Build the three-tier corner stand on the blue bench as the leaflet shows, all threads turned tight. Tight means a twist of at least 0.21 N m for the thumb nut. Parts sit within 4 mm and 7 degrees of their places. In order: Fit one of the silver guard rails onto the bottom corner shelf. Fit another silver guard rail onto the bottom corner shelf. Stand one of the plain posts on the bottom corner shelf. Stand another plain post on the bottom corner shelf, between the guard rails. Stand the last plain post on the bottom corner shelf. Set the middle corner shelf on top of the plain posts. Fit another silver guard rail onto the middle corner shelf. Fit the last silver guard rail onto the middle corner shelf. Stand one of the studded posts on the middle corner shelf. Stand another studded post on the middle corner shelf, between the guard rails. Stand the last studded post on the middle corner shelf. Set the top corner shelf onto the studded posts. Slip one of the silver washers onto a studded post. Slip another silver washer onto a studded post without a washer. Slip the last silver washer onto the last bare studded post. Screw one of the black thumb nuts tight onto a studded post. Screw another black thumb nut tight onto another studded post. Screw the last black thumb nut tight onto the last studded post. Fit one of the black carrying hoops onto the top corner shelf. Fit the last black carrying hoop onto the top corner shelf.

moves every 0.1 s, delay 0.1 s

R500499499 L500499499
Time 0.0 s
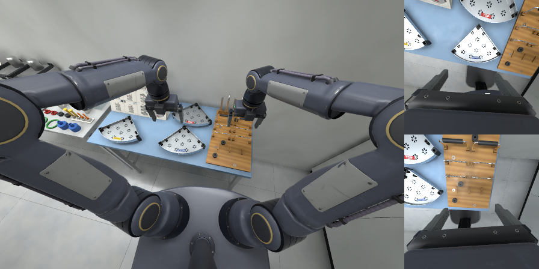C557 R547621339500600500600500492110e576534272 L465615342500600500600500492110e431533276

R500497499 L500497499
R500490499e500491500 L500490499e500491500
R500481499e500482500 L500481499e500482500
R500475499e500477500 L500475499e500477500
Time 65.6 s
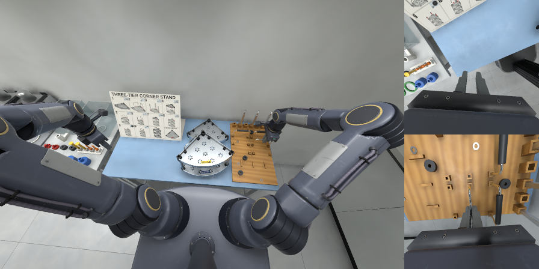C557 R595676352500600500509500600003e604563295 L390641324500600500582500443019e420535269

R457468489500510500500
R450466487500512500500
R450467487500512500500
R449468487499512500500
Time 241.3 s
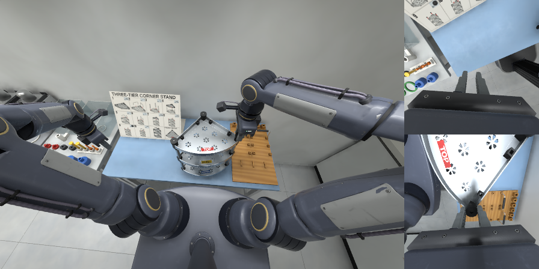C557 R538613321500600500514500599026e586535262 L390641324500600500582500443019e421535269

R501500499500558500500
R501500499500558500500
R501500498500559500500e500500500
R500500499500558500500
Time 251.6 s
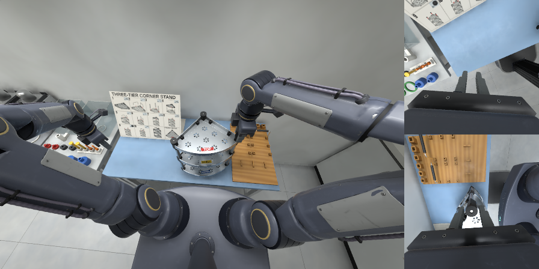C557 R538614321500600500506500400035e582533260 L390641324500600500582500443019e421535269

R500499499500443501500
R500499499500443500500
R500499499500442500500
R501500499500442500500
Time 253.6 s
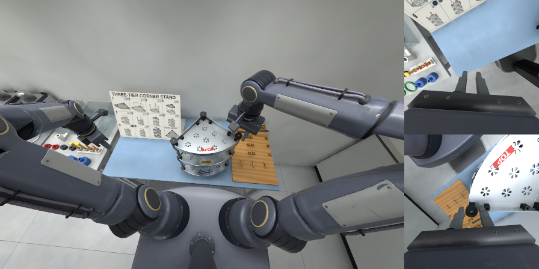C557 R538614321500600500412500548035e589537264 L390641324500600500582500443019e420535269

R501500498500443500500
R501499498500453500500
R500499499500469500500
R500500499500485501465
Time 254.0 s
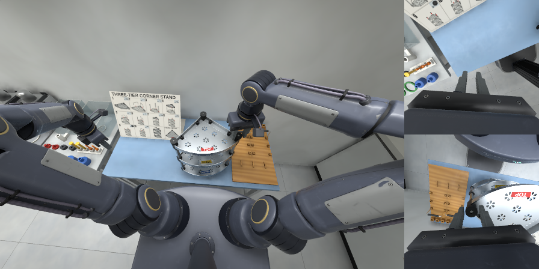C557 R538614320501600500403500477035e592539266 L390641324500600500582500443019e420535269

R500500499500494501500
hold
hold
hold
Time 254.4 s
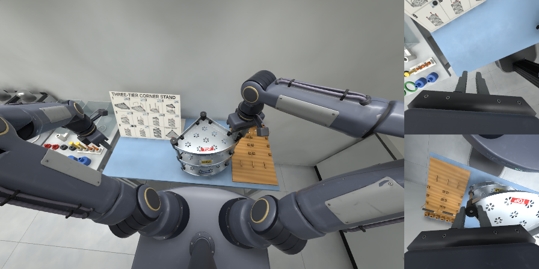C557 R538614321500600500405500468026e593539267 L390641324500600500582500443019e420535269

hold
R501499499500513500500
R501499499500536500500
R500499499501553499500
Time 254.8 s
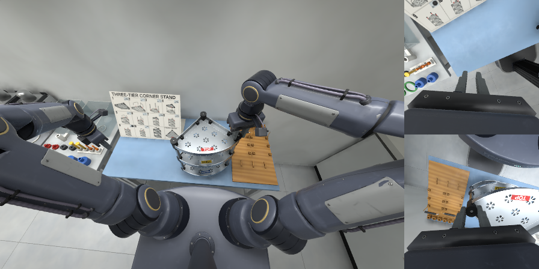C557 R538614321500600499402499482026e592539266 L390641324500600500582500443019e420535269

R500499498500558499500
R501499498500559500500
R501499499500559500500
R501499499500559500500
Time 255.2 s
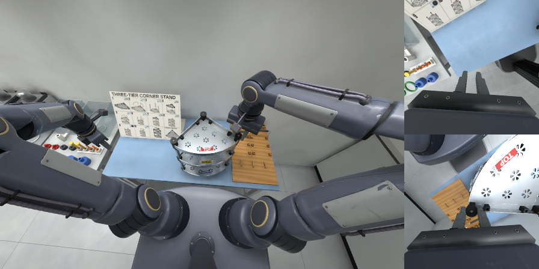C557 R538614321500600500421500561026e589536264 L390641324500600500582500443019e420535269

R501499499500559500500
R501499498500559500500
R500499498500560500500
R500499499500561500500
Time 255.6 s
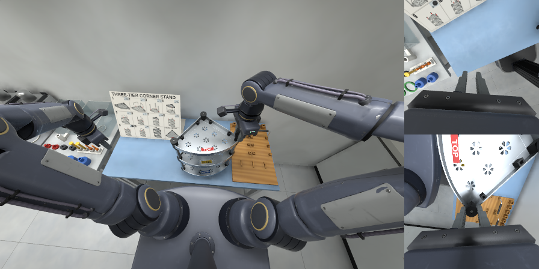C557 R538614321500600500496500600026e586535262 L390641324500600500582500443019e420535269

R500499499500559500500
R500499499500559501500
R500499498500559501500
R501499499500558501500
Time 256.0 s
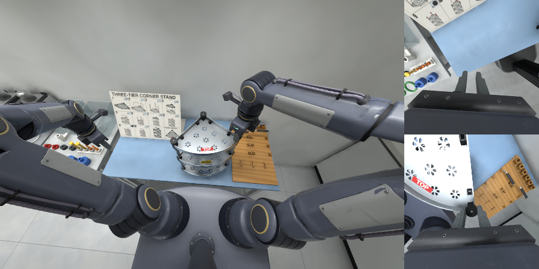C557 R538614321500600500573500568026e585534261 L390641324500600500582500443019e420535269

R500499499500561500500
R500499499500559501500
R500499498500560501500
R501500498500560500500
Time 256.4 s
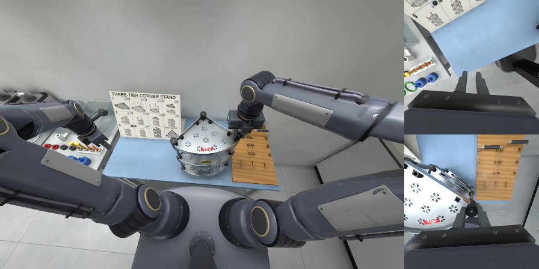C557 R538614321500600500599500489026e583534261 L390641324500600500582500443019e421535269

R500500499501560500500e501500500
R500499499501560501500
R501499499500559501500
R500499499501559500500
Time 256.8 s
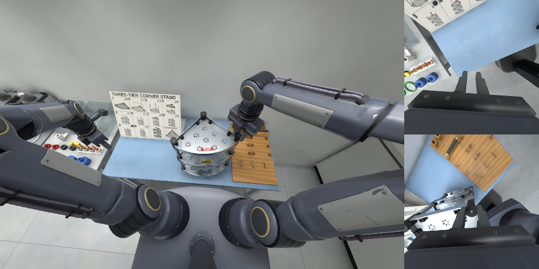C557 R538614320500600500555500416026e583534260 L390641324500600500582500443019e420535269

R500499499501559500500
R501499499501544500500
R501499499501516500500
R500499499501497500500
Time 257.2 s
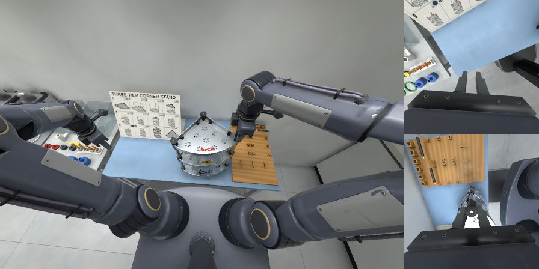C557 R538614321500600500488500401026e582533260 L390641324500600500582500443019e420535269

hold
hold
R501499499500500500510
R501499499500500500509
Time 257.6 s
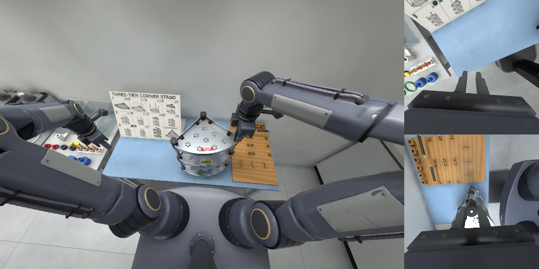C557 R538614321500600500493500400026e582533260 L390641324500600500582500443019e420535269

hold
hold
R500500498500496500500
R500500498500476500500
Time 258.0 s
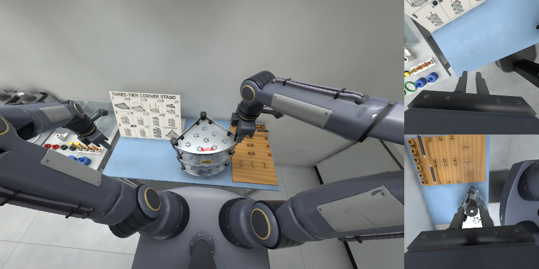C557 R538614321500600500493500400035e582533260 L390641324500600500582500443019e420535269

R501500499500455500500
R501499499500444500500
R501499499500444500500
R500500499500443500500
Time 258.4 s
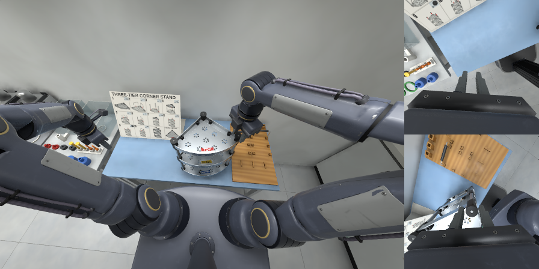C557 R538614321500600500554500416035e582533260 L390641324500600500582500443019e420535269

R500500499500442500500
R501500498500442500500
R501499498500442500500
R501499499500443500500
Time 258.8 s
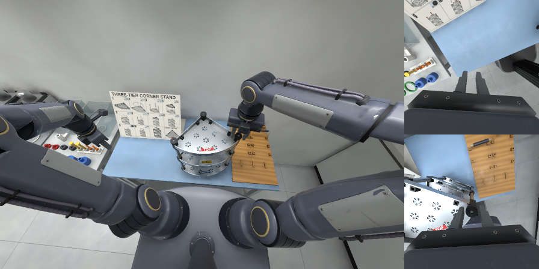C557 R538615320500600500599500484035e583534260 L390641324500600500582500443019e420535269

R500499499500442500500e505503505
R500500499500442500500
R501500499500442500500
R501499499500443500500
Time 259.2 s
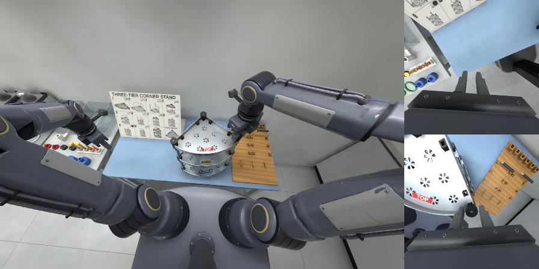C557 R538615321500600500577500563035e585534261 L390641324500600500582500443019e420535269

R500499499500443500500
R500500499500442500500
R501500498500442500500
R501499498500442500500
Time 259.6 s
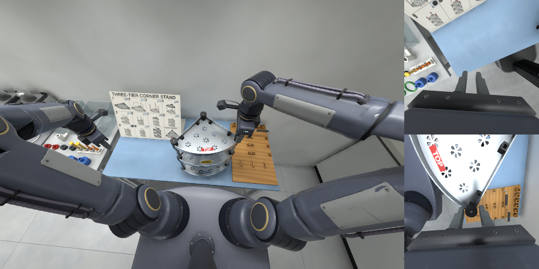C557 R538615321500600500506500600035e586535262 L390641324500600500582500443019e420535269

R501499499501442500500
R500500499501443500500
R500500498500443500500e507505505
R501499499500442500500
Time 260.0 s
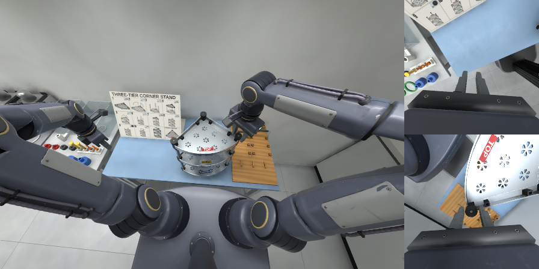C557 R538615321500600500429500571035e588536263 L390641324500600500582500443019e420535269

R501499499500445500500
R500500499500460500500
R500500499500476500495
R501499499501489500500
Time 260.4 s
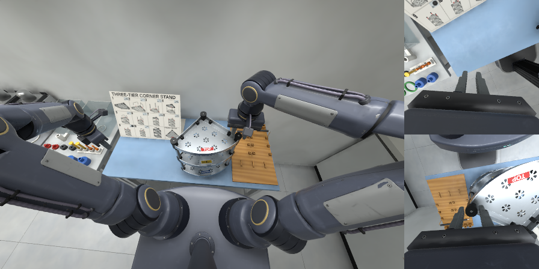C557 R538614321500600499401500511035e590538265 L390641324500600500582500443019e420535269

R501499498501497500495
R500499498500500500495
hold
R501500499500500500495
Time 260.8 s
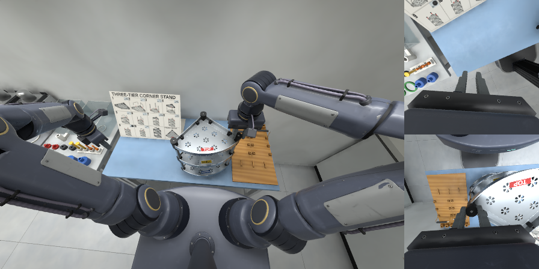C557 R538614321500600500400500505026e591538265 L390641324500600500582500443019e421535269

hold
R500500499500500500495
R500500499500501500504
R501501499
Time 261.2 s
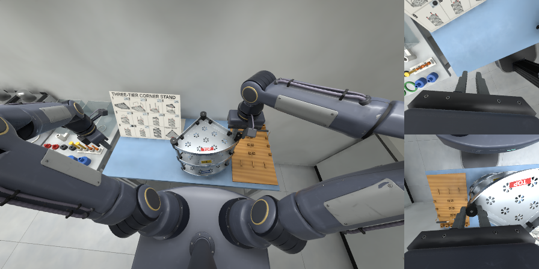C557 R538614321500600500400500505026e591538265 L390641324500600500582500443019e420535269

R501502499500504500500
R501502499500524500500
R500502499500546500500
R500502498500557500500
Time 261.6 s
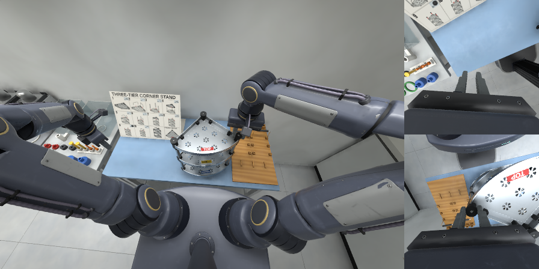C557 R538614321500600500404500528026e590537265 L390641324500600500582500443019e421535269

R501502498500560500500
R501503499500559500500
R501503499500559500500
R501502499500560500500
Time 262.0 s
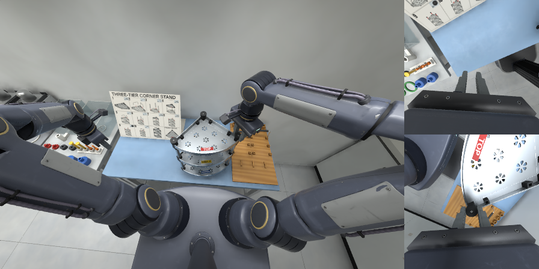C557 R538614321500600500459500591026e587536263 L390641324500600500582500443019e421535269

R501503499500560500500
R501503499500562500500
R501502499500557500500
R501502499500539500500
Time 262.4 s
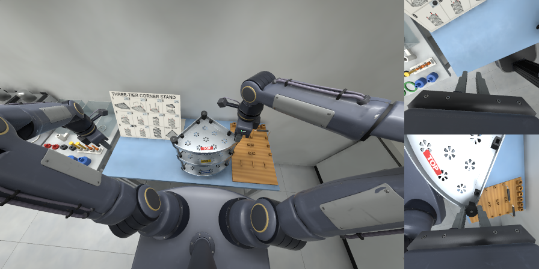C557 R538614321500600500540500592027e585535262 L390641324500600500582500443019e421535269

R501502500500517500504
hold
hold
hold
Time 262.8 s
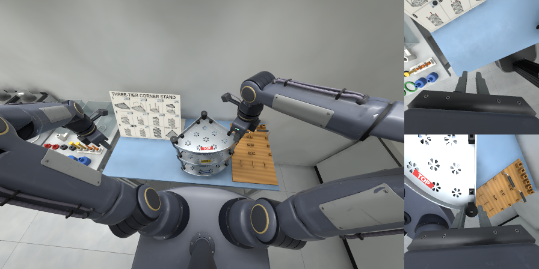C557 R538615321500600500560500580028e585534262 L390641324500600500582500443019e421535269

hold
R501501499500501500510
R501501499500501500507
hold
R500500499
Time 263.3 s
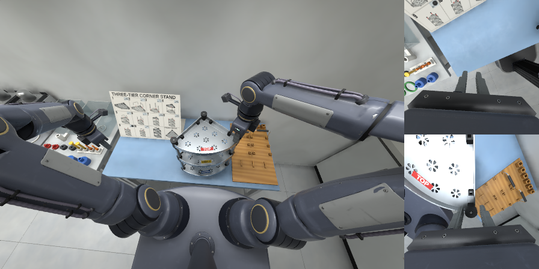C557 R538615320500600499561500580038e585534262 L390641324500600500582500443019e421535269

R500499499501494500500
R500497499501484500500
R501497499500479500500
R501498499500481500500
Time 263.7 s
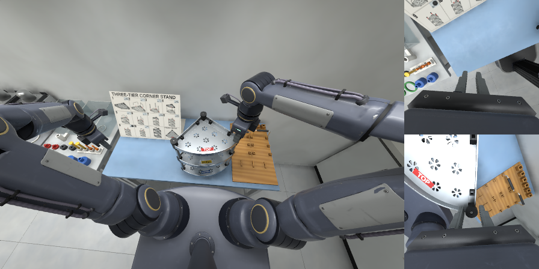C557 R538615321500600500552500585035e585534261 L390641324500600500582500443019e421535269

R501499499500488500495
R500499499500495500500
R500500499500498500495
hold
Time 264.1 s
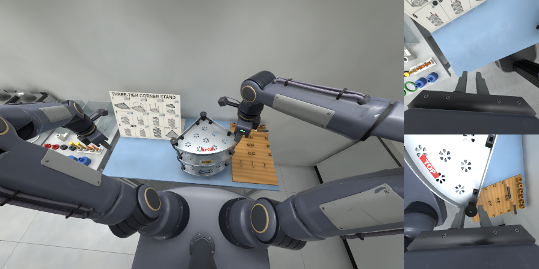C557 R538614321500600500535500594030e585534262 L390641324500600500582500443019e421535269

R501500498500500500495
Re503501501
R501500499500488500495
R501500499500466500504
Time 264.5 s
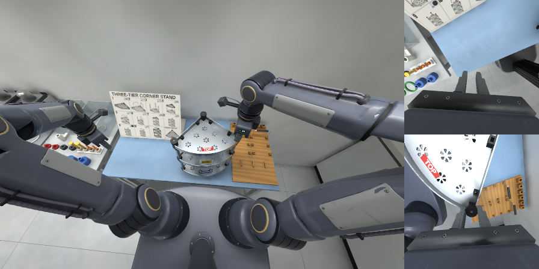C557 R538614321500600500534500594026e585535262 L390641324500600500582500443019e421535269

R500500498500449500500
R500500498500442500500
R500500499500442500500
R500500499499441500500
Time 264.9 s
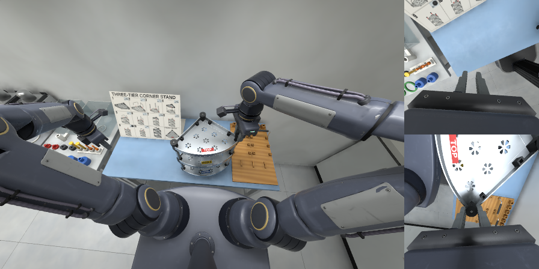C557 R538614321500600500473500596026e587535262 L390641324500600500582500443019e420535269

R501500499499441500500
R501500498500442500500e508504505
R501500498500443500500
R500500499500442500500
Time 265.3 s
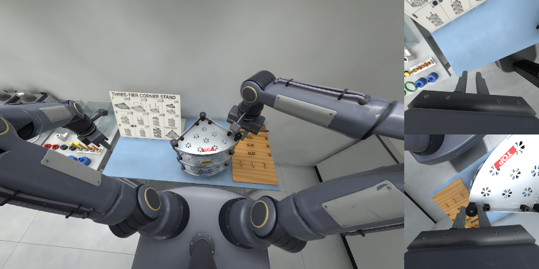C557 R538614321501600500410500544026e589537264 L390641324500600500582500443019e421535269

R500500499500457500500
R501500499500486500500
R501500499500503501510
R500500499500505500509
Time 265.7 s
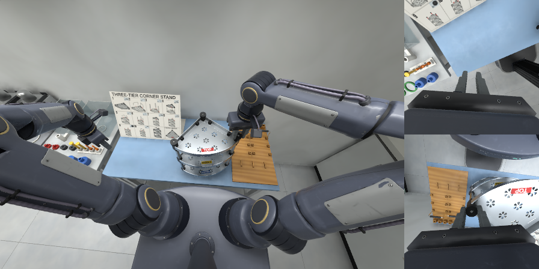C557 R538614321500600500401500488026e591538266 L390641324500600500582500443019e420535269

hold
R500500499500500500500
hold
R501499498
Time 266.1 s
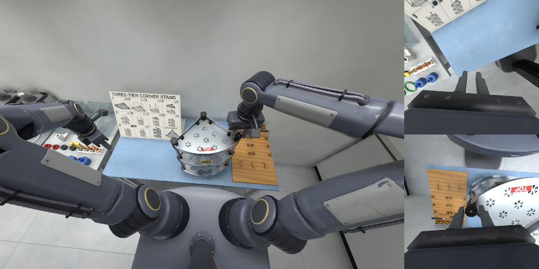C557 R538615321500600500400500492035e591538266 L390641324500600500582500443019e420535269

hold
hold
hold
hold
R500499500500501500495
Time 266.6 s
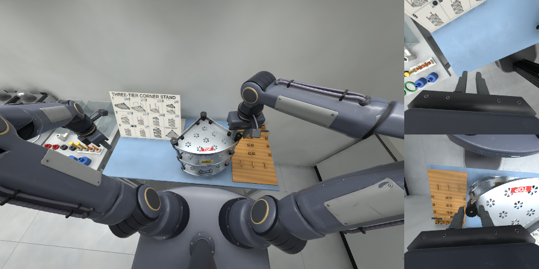C557 R538615320500600500400500492035e591538265 L390641324500600500582500443019e420535269

hold
R501500499500500500495
R501500498
R501500498500500500495
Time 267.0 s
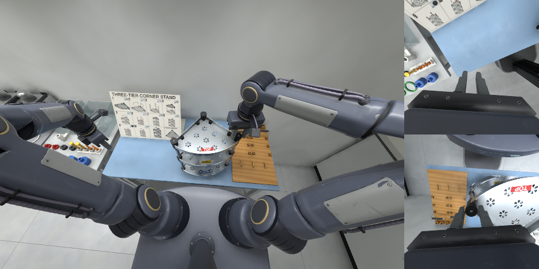C557 R538615321500600500400500493030e591538266 L390641324500600500582500443019e420535269

R500499499500500500495
hold
R500500499500500500495
R501500498
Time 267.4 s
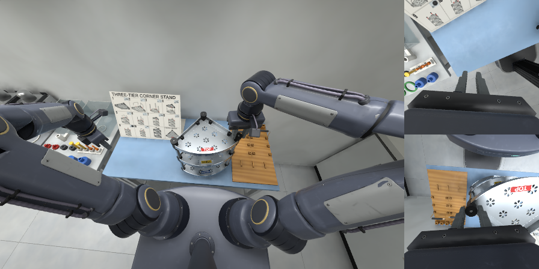C557 R538614321500600500400500493026e591538266 L390641324500600500582500443019e420535269

R501500498500500500495
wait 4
R501500499500500500504
R501501499
R500503499500504500500
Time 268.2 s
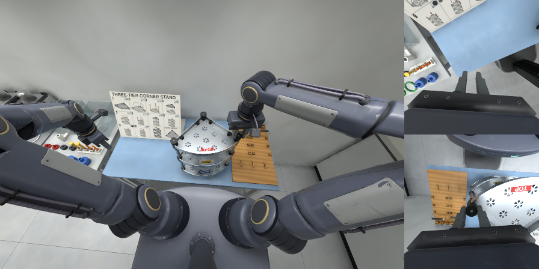C557 R538614321500600500400500493026e591538266 L390641324500600500582500443019e420535269

R500503499500521500500
R501503499500540500500
R501503498500550500500
R501503498500553500500
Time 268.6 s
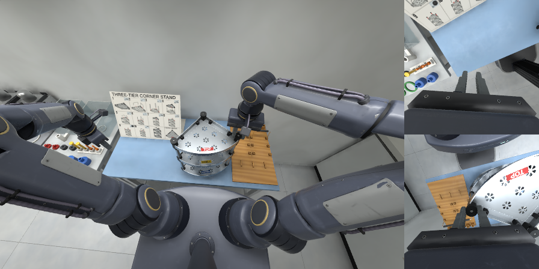C557 R538615321500600500405500531026e590537265 L390641324500600500582500443019e420535269

R501503499500553500500
R501503499500554500500
R500503499500552500500
R500503498500553500500
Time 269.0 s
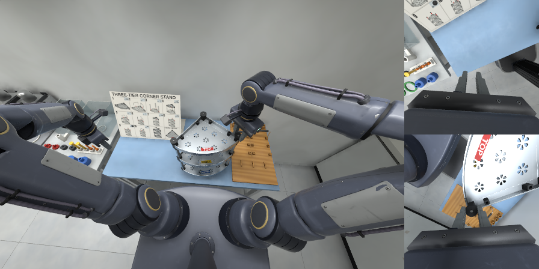C557 R538615321500600500453500588026e587536263 L390641324500600500582500443019e420535269

R501503499500553500500
R501503499500553500500
R501503499500554500500
R500503499500550500500
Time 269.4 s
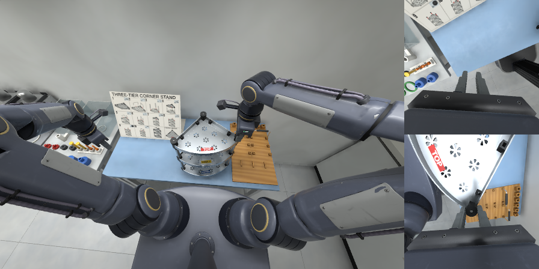C557 R538615321500600500526500596026e586535262 L390641324500600500582500443019e420535269

R500503499500533500500
hold
R501503499
R501503499500501500500
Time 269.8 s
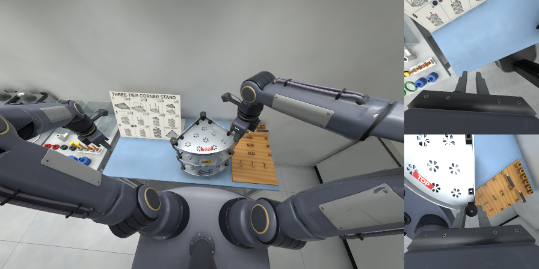C557 R538615321500600500560500580026e585534262 L390641324500600500582500443019e420535269

hold
hold
R501503499500522500500
R501503499500544500500
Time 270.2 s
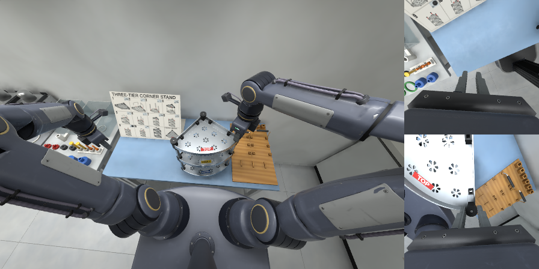C557 R538615321500600500563500578026e585534262 L390641324500600500582500443019e420535269

R501503499500555500500
R501503499500556500500
R501503498500555500500
R500503498500555500500
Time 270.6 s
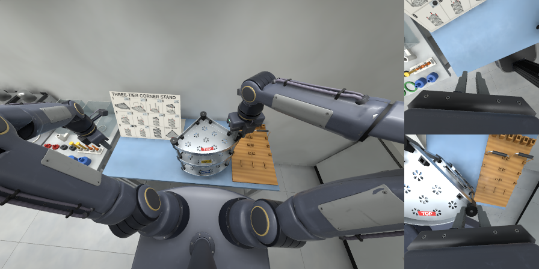C557 R538615321500600500599500512026e584534261 L390641324500600500582500443019e420535269

R500503499500556500500
R501503499500557500500e501501501
R501503499500556500500
R501503499500553500500
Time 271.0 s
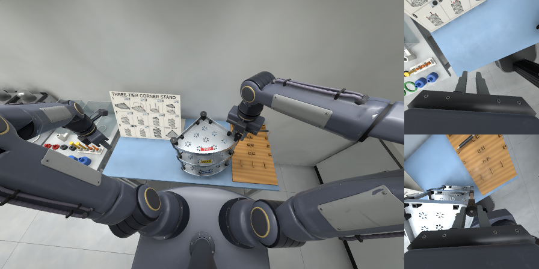C557 R538614321500600500578500438026e583533260 L390641324500600500582500443019e421535269

R501503500500535500500
hold
hold
hold
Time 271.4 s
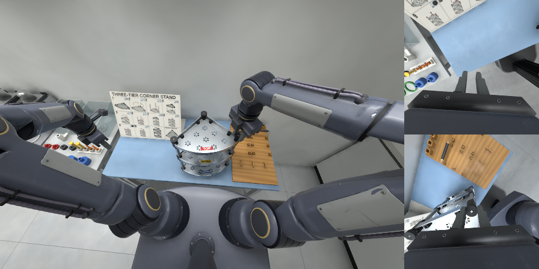C557 R538615321500600500549500413026e583533261 L390641324500600500582500443019e421535269

R501503499501503500511
hold
R501503499500502500500
hold
R501501500
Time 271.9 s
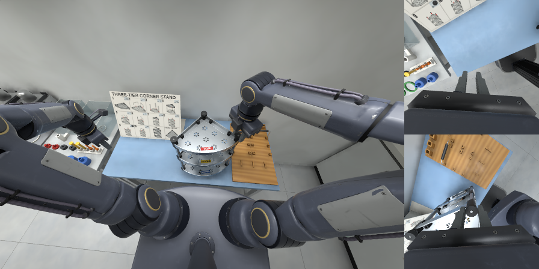C557 R538615321500600500548500412036e582533260 L390641324500600500582500443019e421535269

hold
R501490499
R501474499
R502466502500495500500
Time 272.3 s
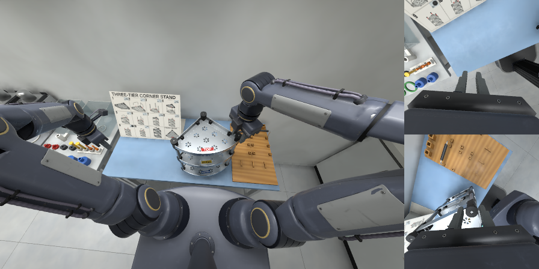C557 R538614321500600500547500412037e582533260 L390641324500600500582500443019e420535269

R504468507500487500500
R508483513500479500500
R512501518500471500500
R514515522500466500507
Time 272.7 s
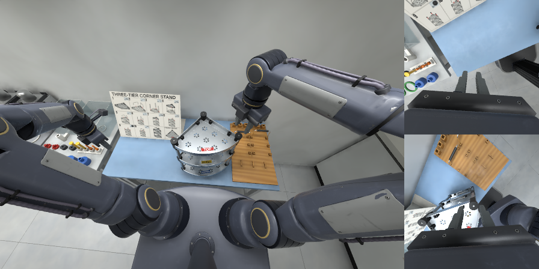C557 R540602324500600500561500421037e583533259 L390641324500600500582500443019e421535269

R515524524500464500500
R515529524500463500500
R515532524500462500500
R515532524501462500500
